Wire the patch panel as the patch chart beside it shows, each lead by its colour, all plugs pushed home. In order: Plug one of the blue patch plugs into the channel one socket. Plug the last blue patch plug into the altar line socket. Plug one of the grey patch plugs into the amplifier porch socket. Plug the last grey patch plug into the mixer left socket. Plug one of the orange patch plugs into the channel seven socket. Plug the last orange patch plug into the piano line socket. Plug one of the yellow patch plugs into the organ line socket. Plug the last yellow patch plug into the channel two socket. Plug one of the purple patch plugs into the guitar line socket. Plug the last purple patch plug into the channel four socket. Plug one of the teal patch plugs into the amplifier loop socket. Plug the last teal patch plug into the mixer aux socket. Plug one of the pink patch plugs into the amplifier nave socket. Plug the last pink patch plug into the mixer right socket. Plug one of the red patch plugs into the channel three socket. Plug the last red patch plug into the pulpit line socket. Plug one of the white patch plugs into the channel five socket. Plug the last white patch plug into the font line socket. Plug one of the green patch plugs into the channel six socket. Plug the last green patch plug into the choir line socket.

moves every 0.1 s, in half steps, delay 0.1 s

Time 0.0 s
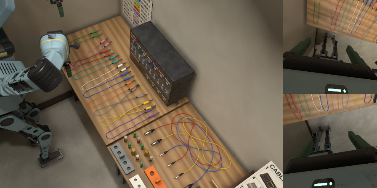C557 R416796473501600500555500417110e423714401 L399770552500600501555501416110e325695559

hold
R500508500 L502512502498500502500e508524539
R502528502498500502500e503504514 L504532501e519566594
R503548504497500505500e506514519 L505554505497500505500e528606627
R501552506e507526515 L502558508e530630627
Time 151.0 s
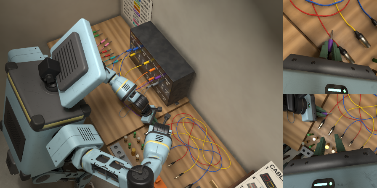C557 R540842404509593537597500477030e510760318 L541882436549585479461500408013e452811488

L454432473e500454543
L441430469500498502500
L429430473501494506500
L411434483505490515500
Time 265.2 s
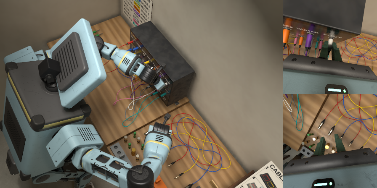C557 R540842404509593537597500477030e510759318 L548830472550582529551499414012e454780495

hold
L500500500500500500500
hold
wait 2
L500500502500500500517
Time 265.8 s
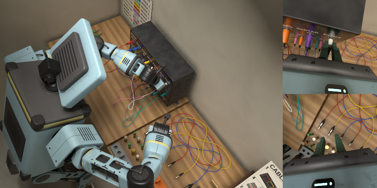C557 R540842404509593537597500477030e510759318 L548830472550582529551499414012e454780495

hold
L500502500
hold
L500500498
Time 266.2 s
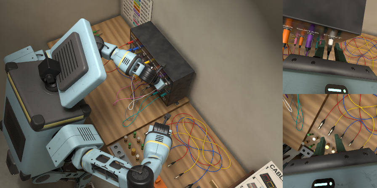C557 R540842404509593537597500477030e510759318 L548830473550582529551499414029e454780495

L491482496
L478460490
L451450491498500502500
L424452497496500509500
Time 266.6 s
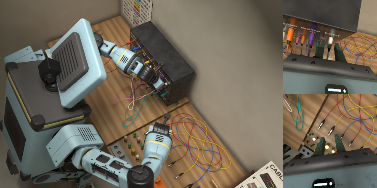C557 R540842404509593537597500477030e510759318 L545825471550582529551499414029e453778497

L400464512491500516500e459464569
L385478525488500521500e449472580
L379488537486498523500e441484583
L380494541486498523500e435496582
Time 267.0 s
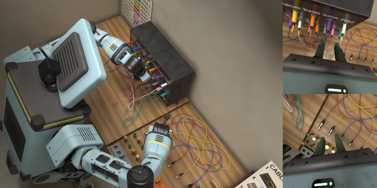C557 R540842404509593537597500477030e510759318 L519818476538590523551499414029e441770516

L384500550488500521500e428498580
L388506563491500516500
L397512576493500514500
L405520584494500511500
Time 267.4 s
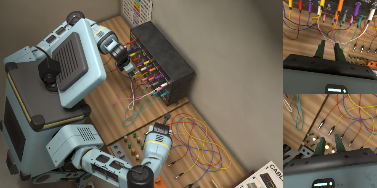C557 R540842404509593537597500477030e510759318 L496819489528595516551499414029e424771533

L412524591e399518563
L417528596499498504500e391518557
L424530599e391522546
L431534602500500500500e389526537
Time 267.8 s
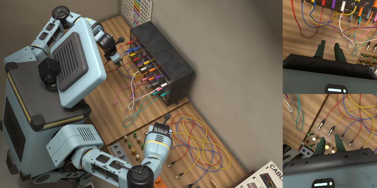C557 R540842404509593537597500477030e510759318 L478824509525596515552500415029e401776545

L433534605e389526526
L433534605502500500500e391524518
L435536605e394524511
L435534603502500498500e396520503
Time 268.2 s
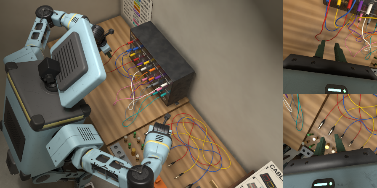C557 R540842404509593537597500477030e510759318 L466831528526595515552500414029e382780549

L435530603e403516495
L433532603504498497500e412514489
L433536605
L435534605502500498500
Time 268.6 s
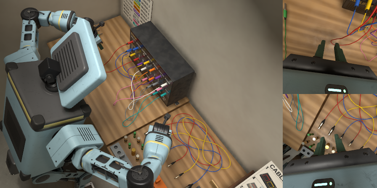C557 R540842404509593537597500477030e510760318 L450839554528595517552500415029e357785547

L437534604502500498500
L437534604504500497500
L442534608505500495500
L447536611505498493500
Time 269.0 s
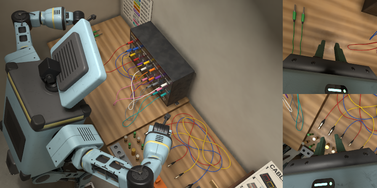C557 R540842404509593537597500477030e510760318 L438845573530594518552500414029e348786545

L457538613506498491500
L470540614508500488500
L496546611513500483500
L524550607516500476500e550514516
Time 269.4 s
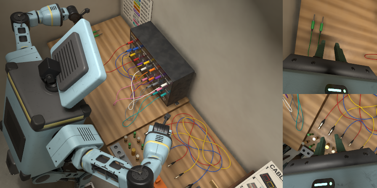C557 R540842404509593537597500477030e510760318 L430854598537590522552500415029e346788544

L538558586514500479500
L539562563511498484500
L530568537506498491500
L522564520
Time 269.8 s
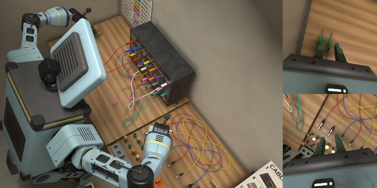C557 R540842404509593536597500477030e510759318 L438868616549582530553500415029e360795547

L515544505502500500500
L508520498
hold
hold
